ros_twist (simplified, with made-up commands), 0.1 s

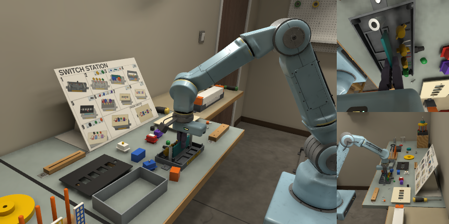R 483 228 45, -1 0 -100, 100 2 -1, 3. Camera 125 903 437, 49 -80 -34, -84 -54 5

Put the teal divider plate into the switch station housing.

twist: {linear: {x: -0.001, y: 0.006, z: -0.019}, angular: {x: 0.01, y: 0.03, z: -0.01}}
gripper: {position: 0.000}
